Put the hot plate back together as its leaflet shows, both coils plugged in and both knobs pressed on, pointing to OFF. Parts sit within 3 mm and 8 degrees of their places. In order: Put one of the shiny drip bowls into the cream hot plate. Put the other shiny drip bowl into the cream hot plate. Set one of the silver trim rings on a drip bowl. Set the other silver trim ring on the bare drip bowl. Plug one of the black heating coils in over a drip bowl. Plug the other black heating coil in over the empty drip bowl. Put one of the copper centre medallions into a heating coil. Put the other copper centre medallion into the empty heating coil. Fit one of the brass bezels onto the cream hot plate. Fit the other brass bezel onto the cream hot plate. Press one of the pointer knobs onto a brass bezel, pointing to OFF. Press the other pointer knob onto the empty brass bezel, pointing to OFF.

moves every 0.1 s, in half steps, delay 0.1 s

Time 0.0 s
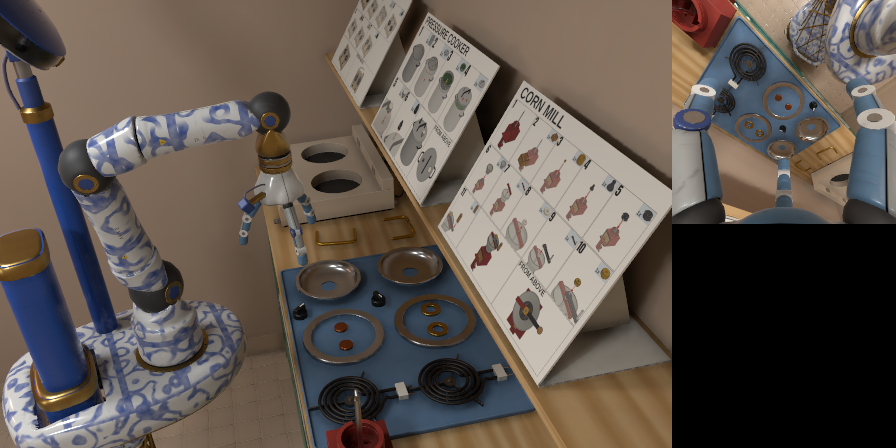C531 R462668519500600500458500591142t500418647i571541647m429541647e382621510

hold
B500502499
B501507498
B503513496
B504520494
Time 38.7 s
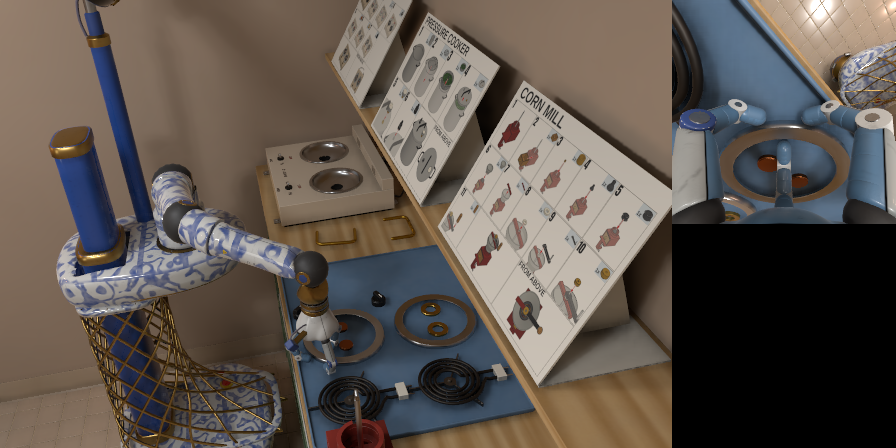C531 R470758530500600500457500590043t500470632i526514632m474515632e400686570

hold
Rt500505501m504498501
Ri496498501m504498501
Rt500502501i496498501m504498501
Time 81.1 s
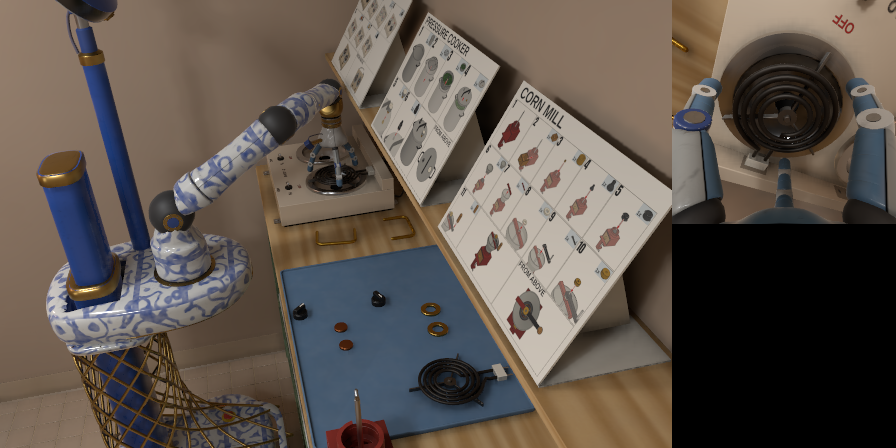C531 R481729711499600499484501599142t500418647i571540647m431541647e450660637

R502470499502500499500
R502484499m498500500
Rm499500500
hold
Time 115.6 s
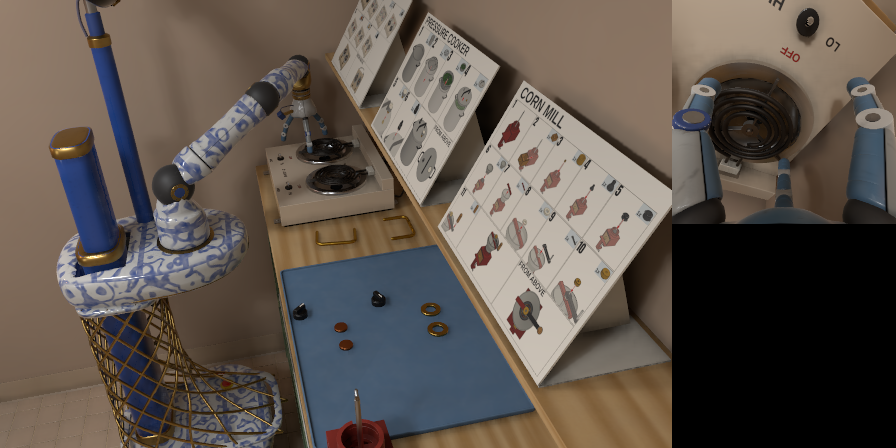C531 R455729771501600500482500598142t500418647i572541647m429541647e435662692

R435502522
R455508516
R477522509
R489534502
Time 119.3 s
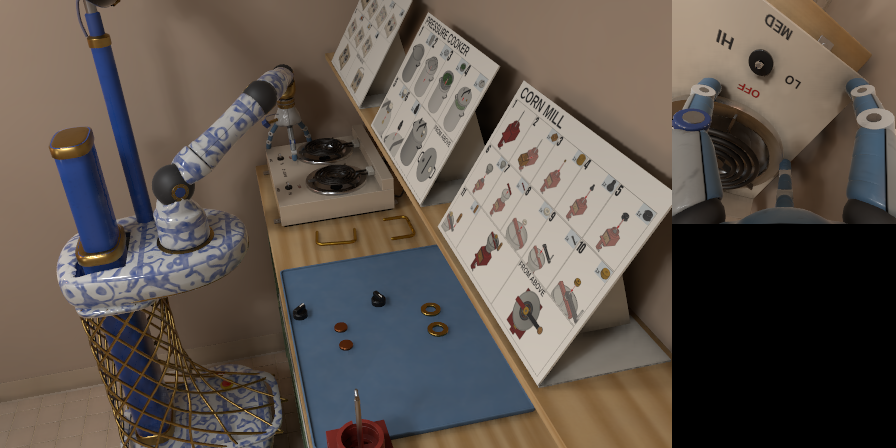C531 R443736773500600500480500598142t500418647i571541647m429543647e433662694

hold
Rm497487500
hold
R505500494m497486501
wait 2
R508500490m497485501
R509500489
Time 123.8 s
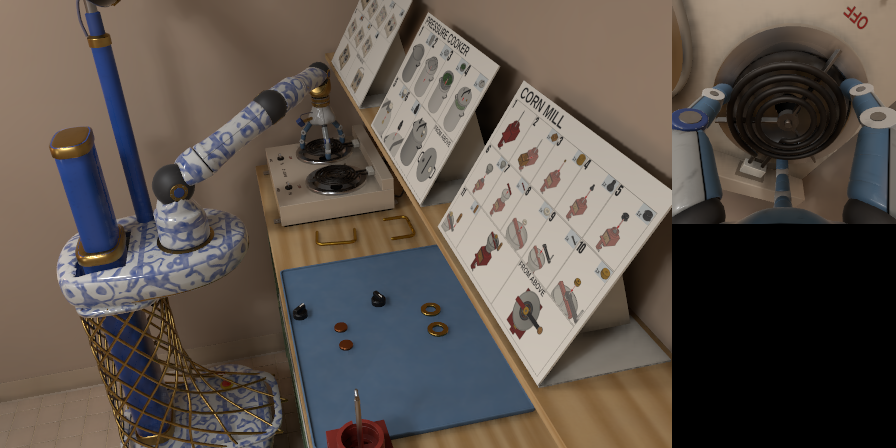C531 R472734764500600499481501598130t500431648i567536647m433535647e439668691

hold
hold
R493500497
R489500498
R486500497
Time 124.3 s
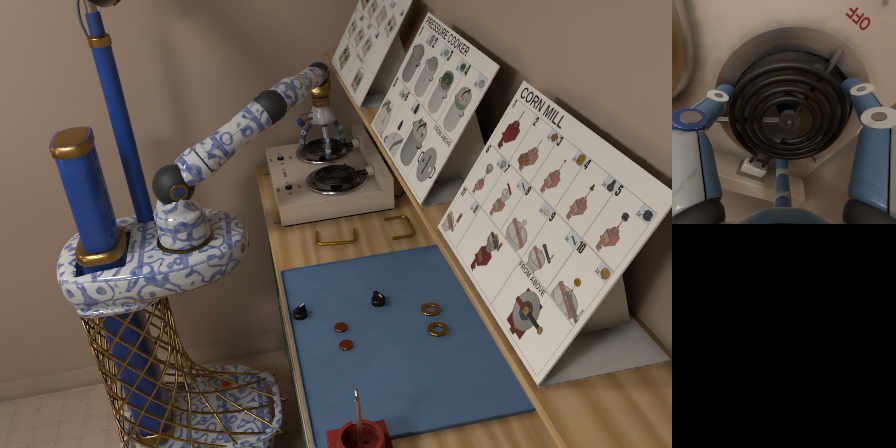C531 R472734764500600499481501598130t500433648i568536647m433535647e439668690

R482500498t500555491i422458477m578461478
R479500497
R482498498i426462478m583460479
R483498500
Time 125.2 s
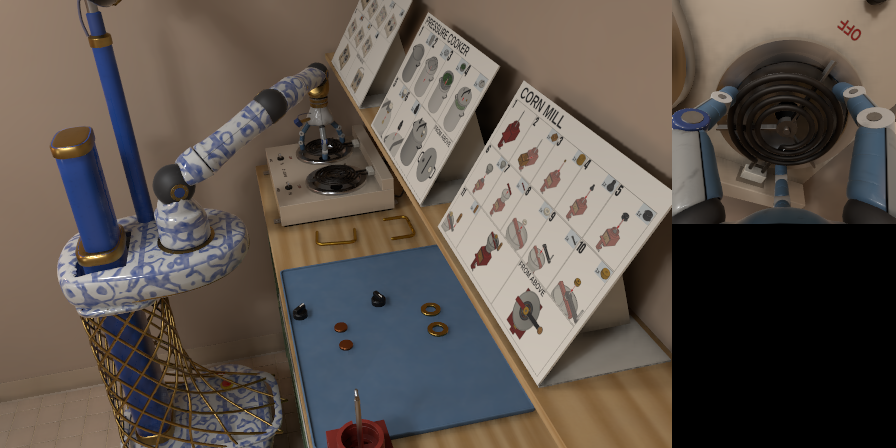C531 R470734763498600497483502599128t500437649i560532648m424538643e439667690

Rt500550491i431467479m589458480
hold
Rt499549491i430468478m590458479
R484498501
R478498500
R476498500t500550491i430461474m585456483
R486498500
R491498504
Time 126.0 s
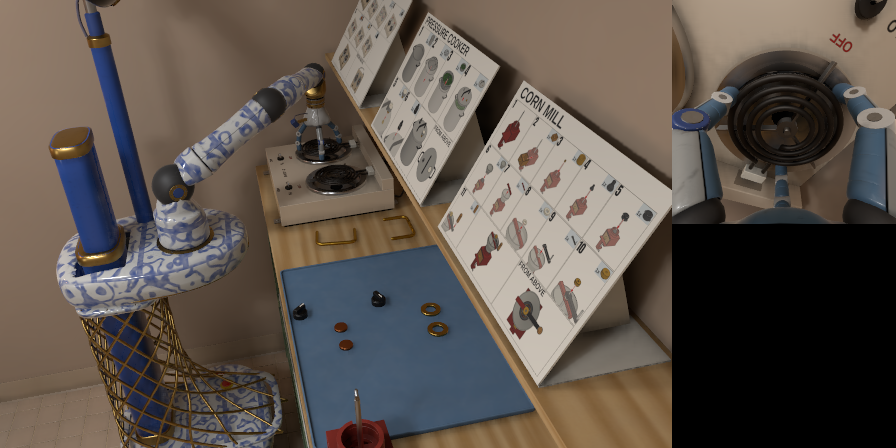C531 R467734762498600498483502599127t500437649i559532648m424539643e439666689

Ri428466475
R498502501t500550490i434477479
Ri440482484
hold
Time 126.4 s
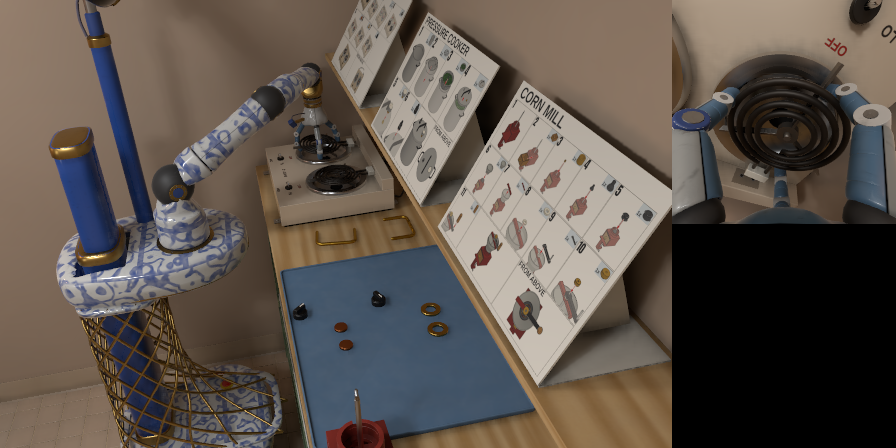C531 R466734763500600499482501598118t500439649i551520646m423537642e439664688

Ri440480483m585457484
hold
R502500499
R502500496t500548490m585456485
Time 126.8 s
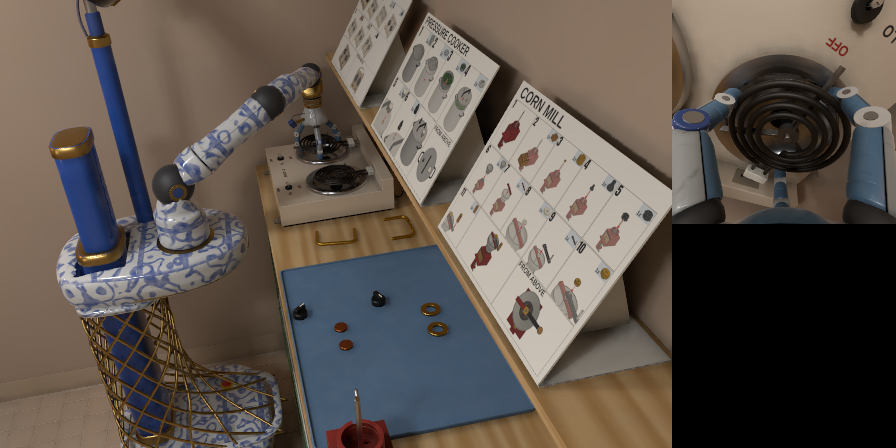C531 R466734763501600499482501598118t500440649i550524646m422537641e439664687

hold
Rt500537496i454478491m568464499
Rt500513501i483494501m523488508
Rt500499500i499500501m500501500
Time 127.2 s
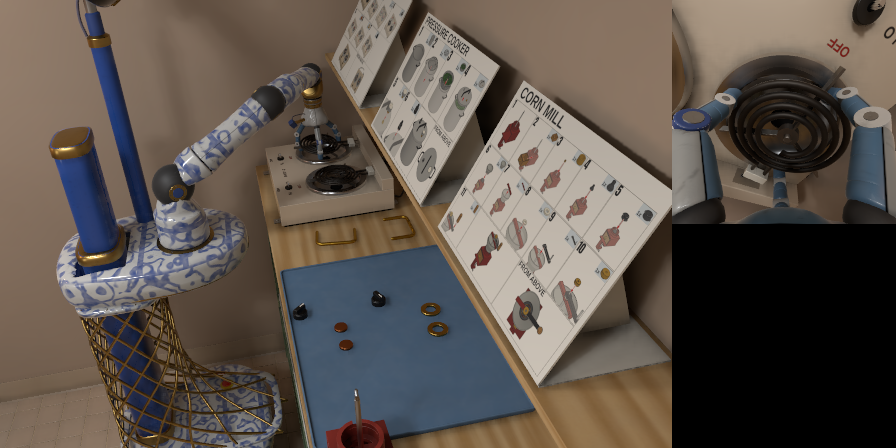C531 R466734762500600499482501598119t500440649i551524647m421537641e439664687

Ri498501501m499501500
Rt500501500i497500501
R503500501t500500501i497500501m500500501
Rt500497501i498500501m499501501
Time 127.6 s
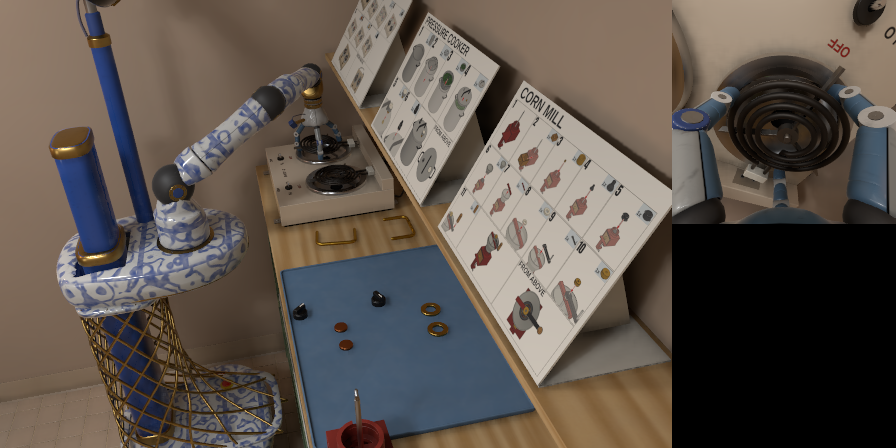C531 R466734762500600499482501598127t500438649i555527647m418539639e439664687

Rt500497500
Rt500493499i502504500m502502502
R503500501t500490498i508509500m507501505
Rt500488497i510512499m509501505
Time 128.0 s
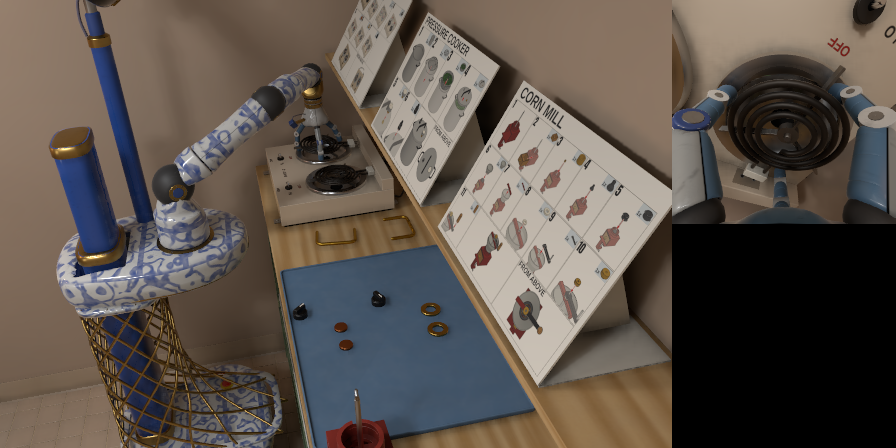C531 R466734762500600499482501598134t500432649i558529647m417541641e439664687

R502500503t500493498i509511498m509500504
Rt500495499i507508498m507499503
R499500503i503502500m506499503
R501498502t500497500m505499502
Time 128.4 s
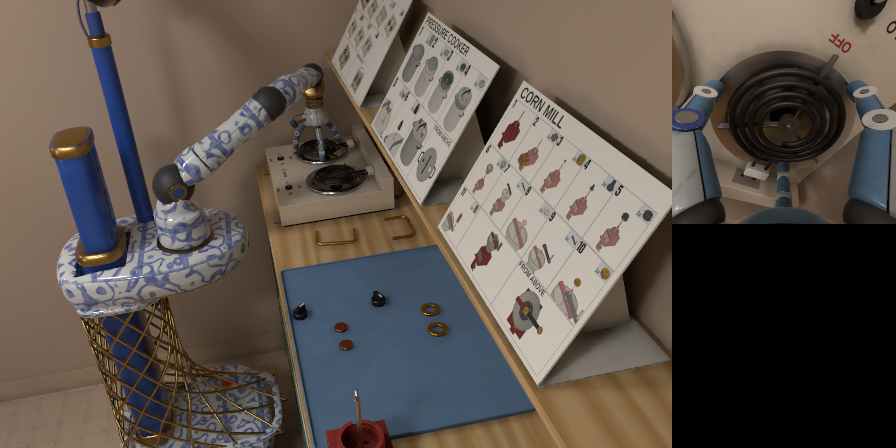C531 R467734763500600499482500598142t500422646i570542646m426541645e439664687

R501498502t500497500i501499501m504499502
R502500503m502500500
Rm500501500
R502500503m499500499
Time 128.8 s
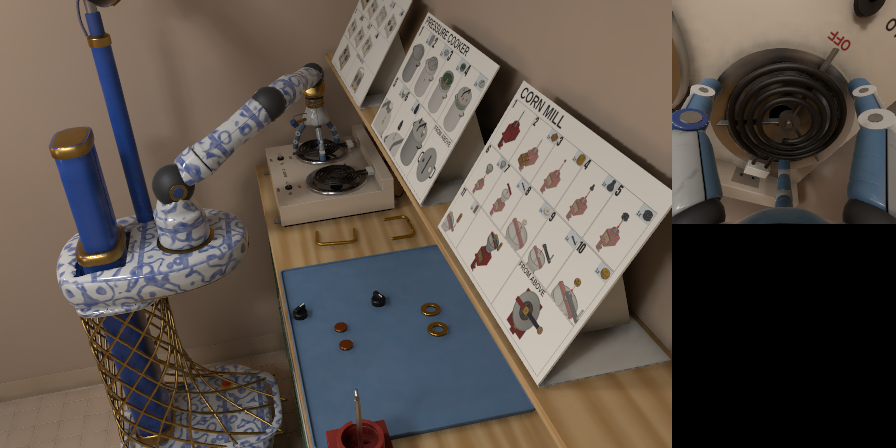C531 R467734764500600499482500598142t500418646i572542646m430541647e439665688

Rm499500500
Rm499500500
hold
hold
R498482501
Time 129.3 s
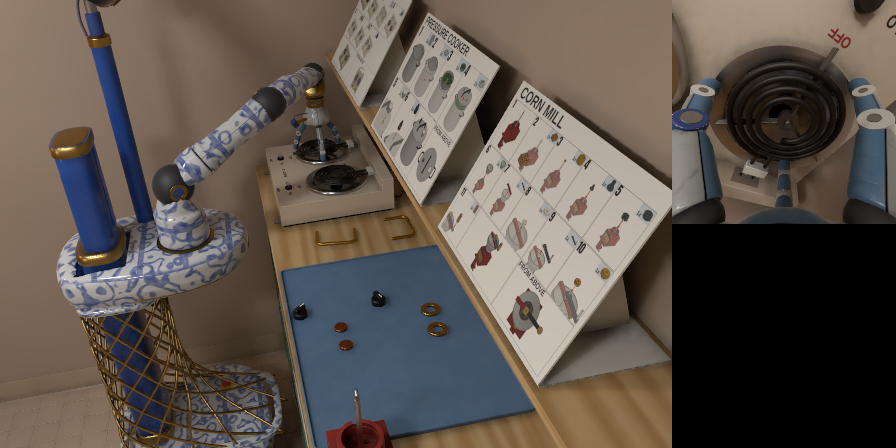C531 R467734764500600500482500598142t500418646i571542647m429541647e439665689

R496468501
R488470503
R478482510e494496502
R457492519e493496507
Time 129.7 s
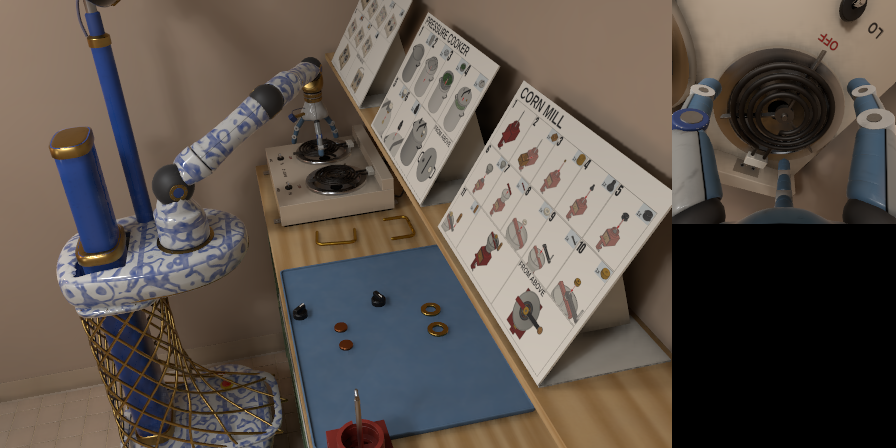C531 R466729764500600500482500598142t500418646i571541647m429541647e438663689

R437498528
R422500534
R417500537
R428500532
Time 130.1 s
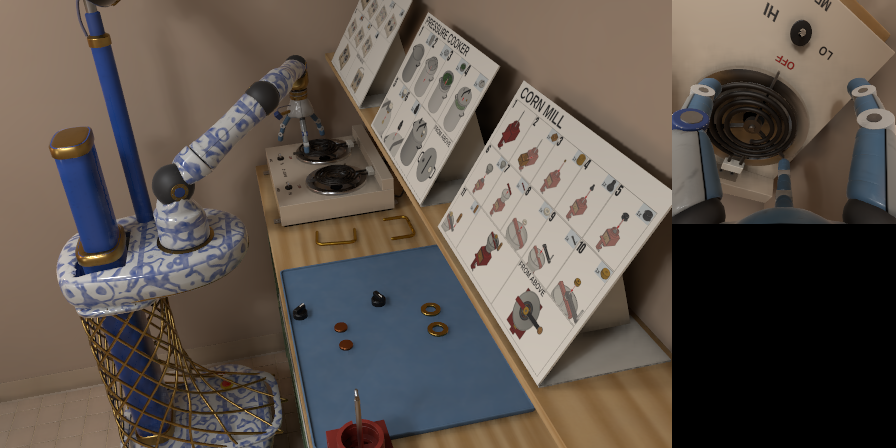C531 R450729772500600500482500598142t500418646i571541647m429541647e433661693

R444504524
R467514515
R483524507
R494532502
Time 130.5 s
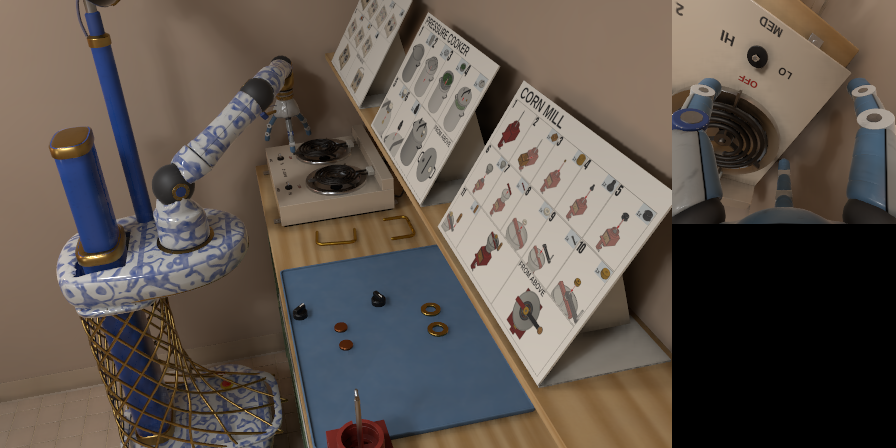C531 R442731776500600500482500598142t500418646i571541647m429541647e431661696

R499532498
R503522498
R504512495
R504504492
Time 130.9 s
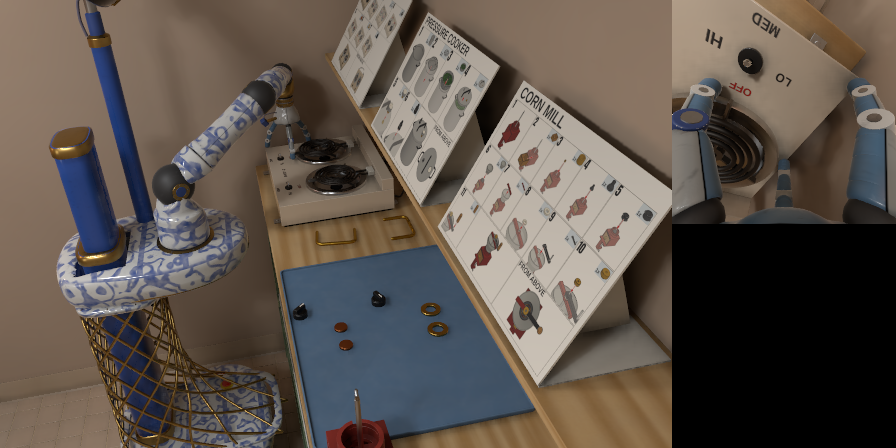C531 R442736775500600500482500598142t500418646i571541647m429541647e432663696

R504500492
R504498492
R506498491m500499500
hold
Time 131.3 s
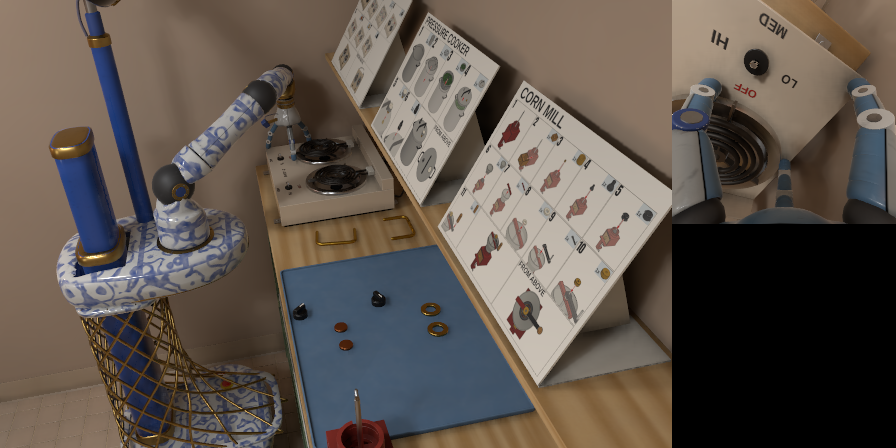C531 R443737774500600500481500598142t500418646i571541647m429542647e433662695

Rm500498500
hold
Rm499498500
hold
Rm499498500
hold
R505500504
R510500508
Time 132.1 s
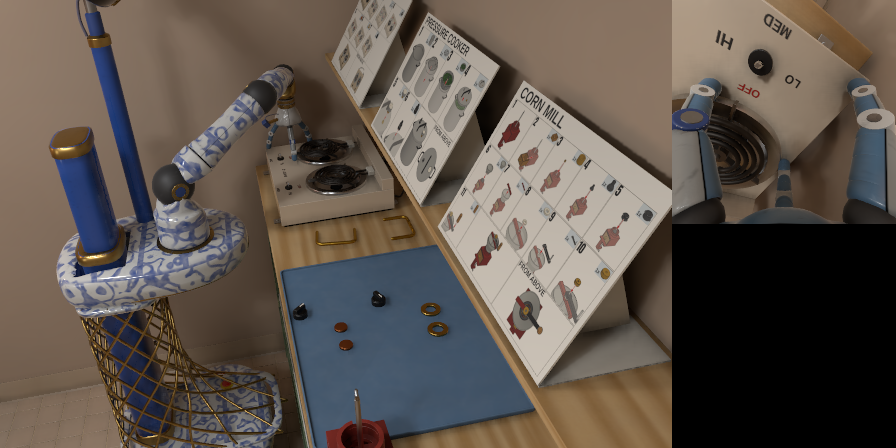C531 R443737774500600500481500598142t500418646i571541647m429541646e433662694

R508500509
R505500507
R502500506
hold
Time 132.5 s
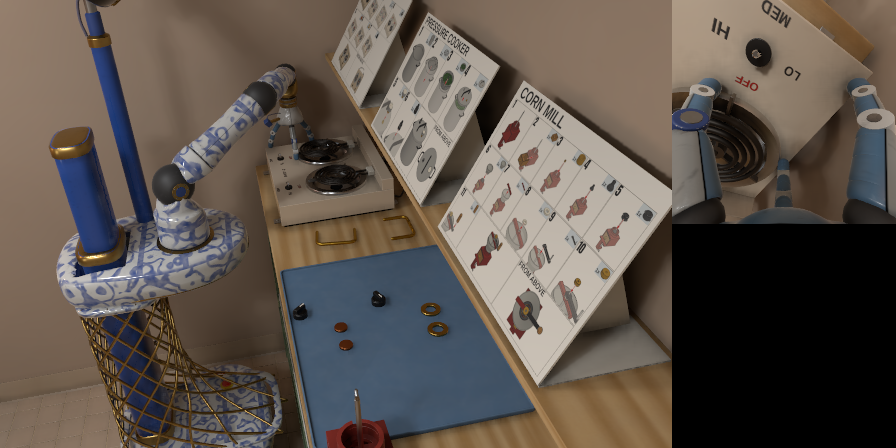C531 R445737775500600500482500598142t500418646i571541647m429540646e432663696

R501500504m500501500
Rt500500501
R500500500
Re505504497
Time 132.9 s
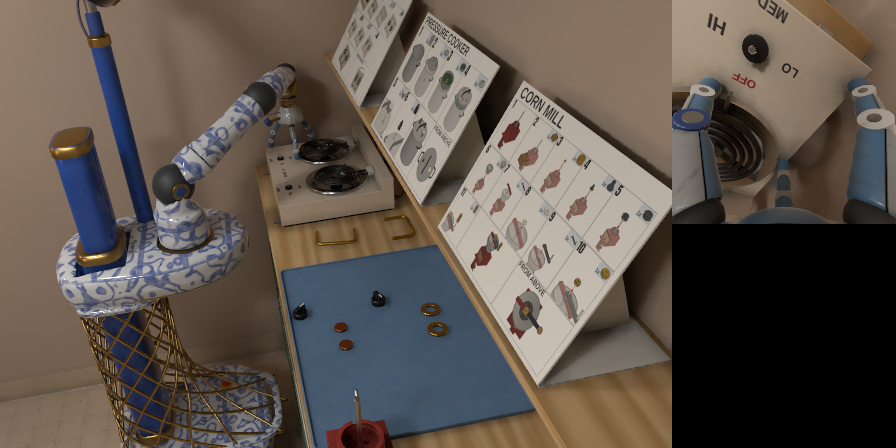C531 R445737776500600500482500598142t500418647i571541647m428541646e432664697

hold
hold
R497486499
R494472499
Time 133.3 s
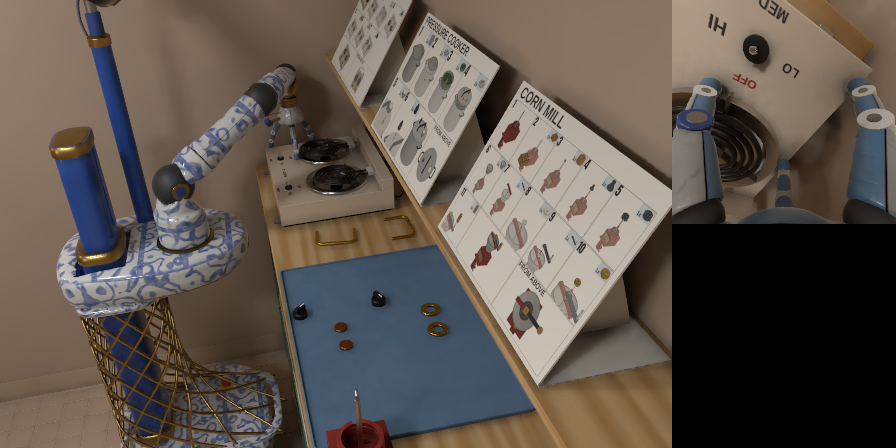C531 R445737776500600500482500598142t500418647i571541647m428541646e433664696

R496462498t500500499
R505464497
R520476491
R540488485
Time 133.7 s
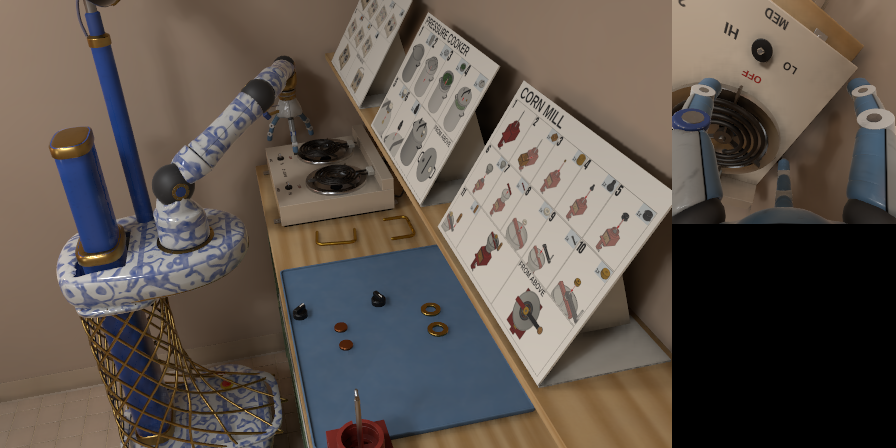C531 R445729775500600500482500598142t500418646i571541647m428541646e432662696

R562496474
R580500468
R583500465
R578500469e521520481
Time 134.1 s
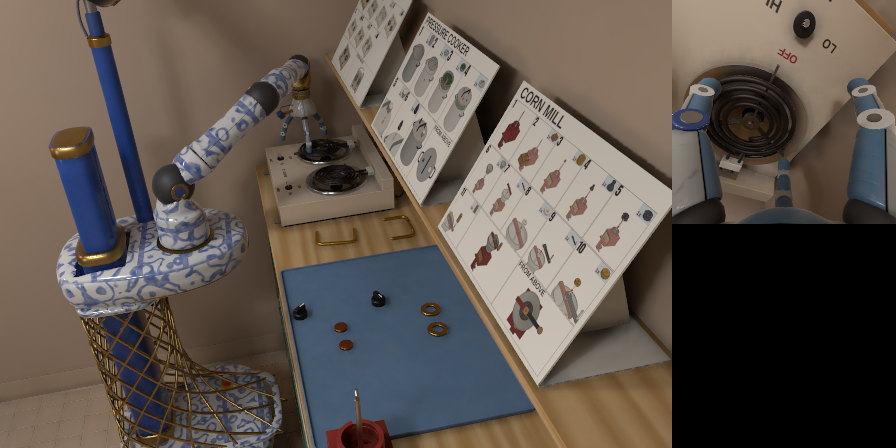C531 R459729769499600500482500598142t500418646i571541647m428541646e434663693

R558504475
R539510483
R519520492
R506530498
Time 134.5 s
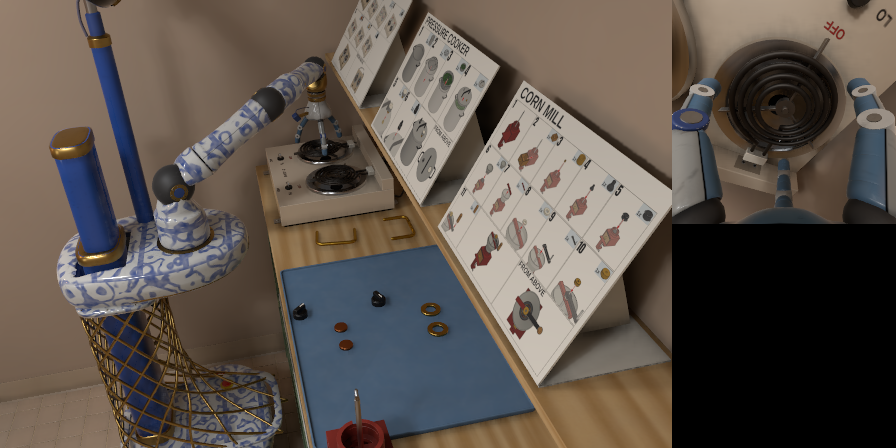C531 R470730765499600500482500598142t500418646i571541647m428541646e438666690

R502528499
R502518499i499499500
R500508500
hold
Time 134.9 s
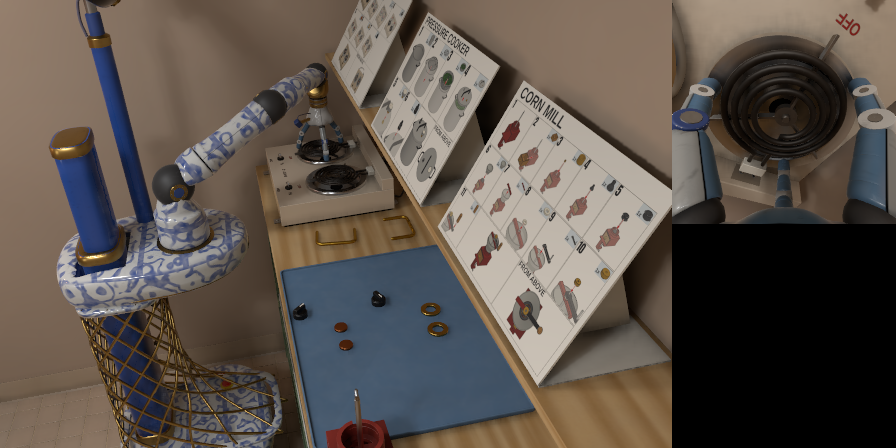C531 R470735765500600500482500598142t500418646i572542646m428541646e439668690

R497504499500500500500t500500501i499499501
Rm501500501
R497502499t500501501
R496504501
Rm502500500
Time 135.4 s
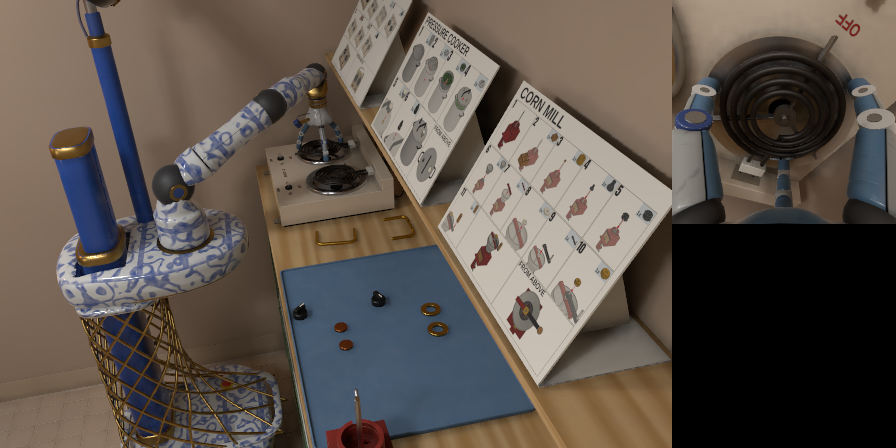C531 R470735765500600500482500598142t500417647i571541647m428541647e439667690

Ri499499500
Rt500502500
Rm502500500
Ri500499500
Rm502500501
Rt500502501
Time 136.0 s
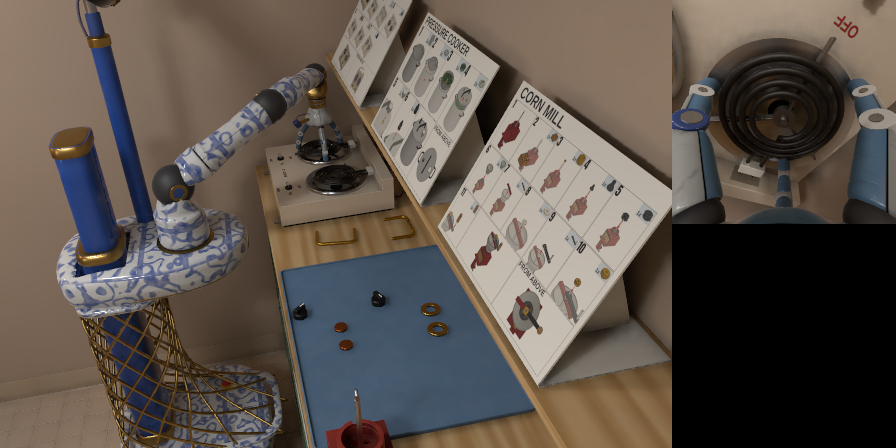C531 R469735765500600500482500598142t500417646i570541646m429541646e439667690

hold
R498504501
R496504501
Rt500503501m501500501
R496504501i501499501
hold
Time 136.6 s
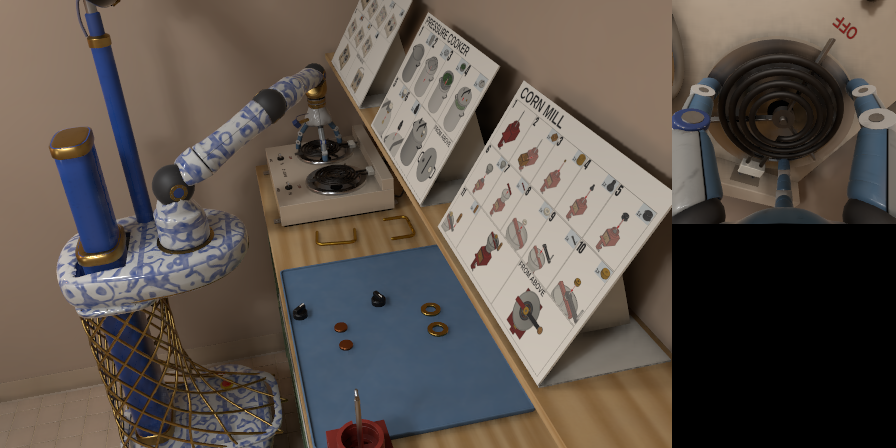C531 R469735765500600500482500598142t500418646i570541646m429541647e439667690

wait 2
R497504502i499500500
Rm502500500
R496504501
R496504501i499500500
R496504501
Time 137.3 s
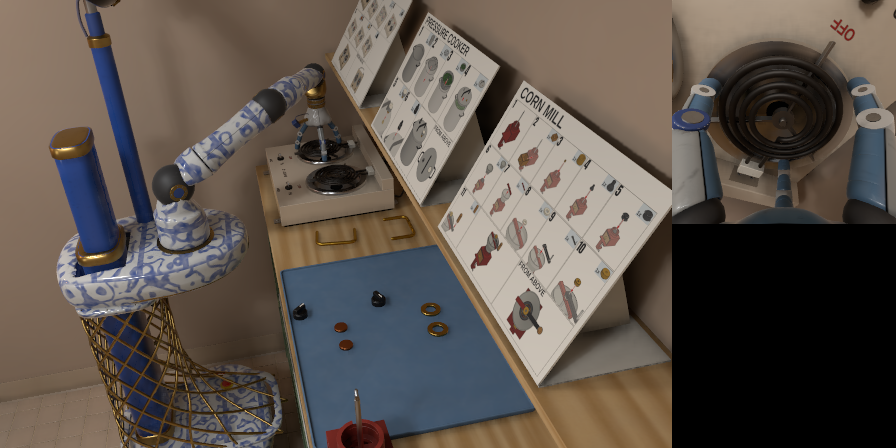C531 R468735765500600500482500598142t500418647i572541647m429541647e439667690

Rt500501501i498500500
hold
hold
R499492498
R501482497
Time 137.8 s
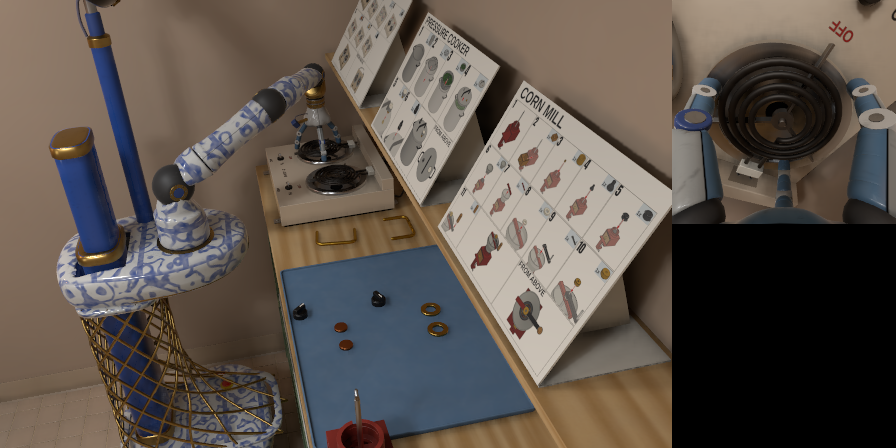C531 R468735765500600499482501598142t500418647i571541646m429541646e439667690

R501472497i500500501m500500501
R502470499500498500500t500499499i501500500m499500500
R504478502500494500500
R508488502500490500500
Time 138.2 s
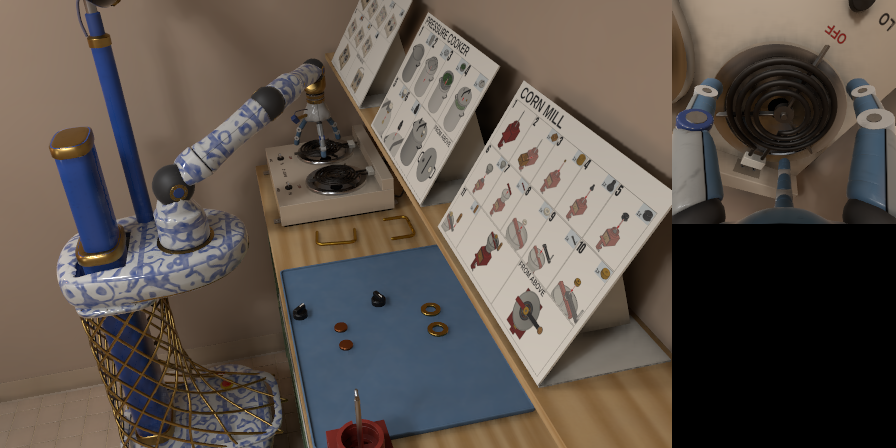C531 R468730764500600500481500598142t500419647i571541647m430541647e438665690

R511496502500482500500
R515498504500478500500
R513500505500478500500
R512502504500480500500
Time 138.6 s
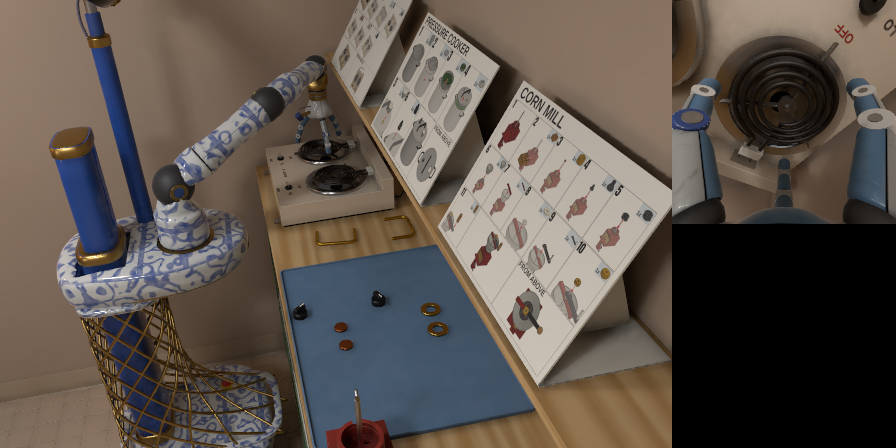C531 R471729765500600500470500595142t500418646i571541647m429541647e438666691

R508500502
R503498501502496499500
hold
R499500498500500500500
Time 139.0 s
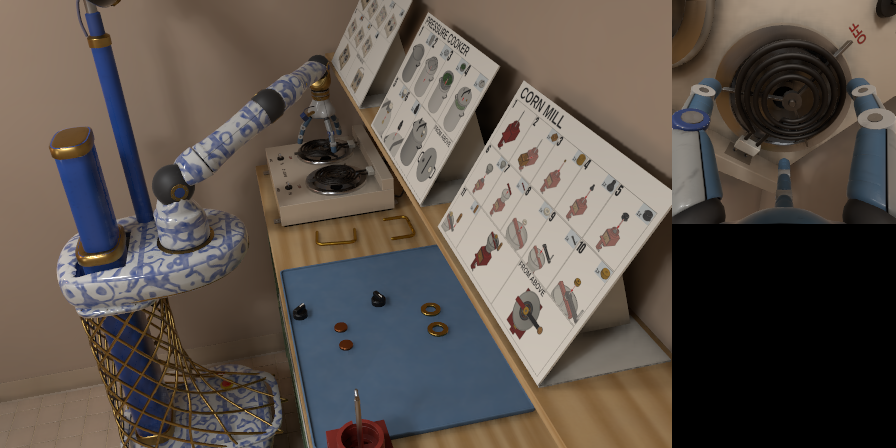C531 R472729766500600500461500592142t500418646i571541647m429541647e438668692

hold
R500500500t500495498i504502498m496502498
Rt500486492i512507492m487507492
Rt500478485i520511486m480511486
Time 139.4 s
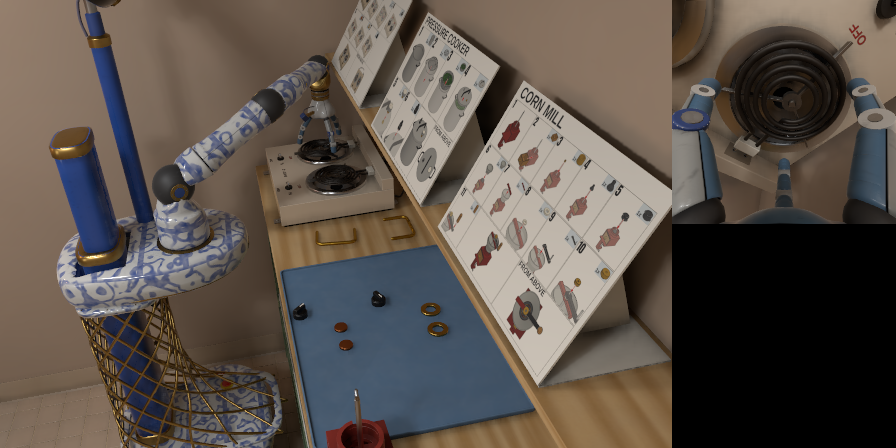C531 R472729766500600500461500592142t500417646i572541646m429541647e438668692

Rt500479483i520512484m480512484
Rm486508488
hold
hold
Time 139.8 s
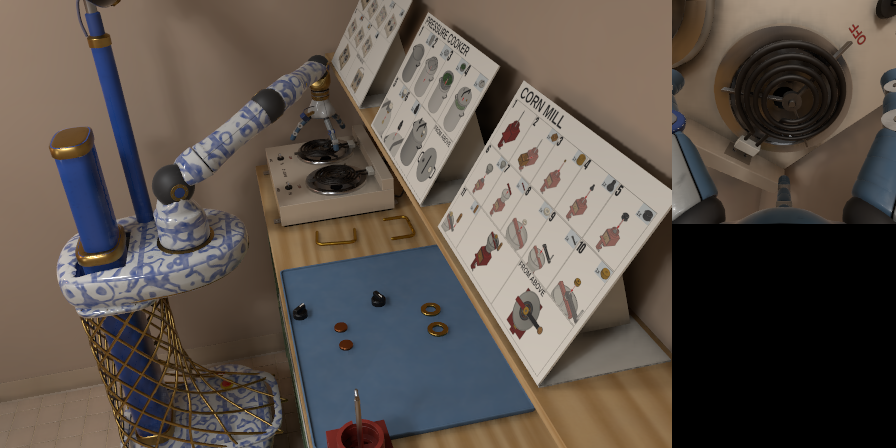C531 R472729766500600500461500592142t500393629i593554631m407554631e438668692

hold
R500516500i502501498
R500534500
R500544500
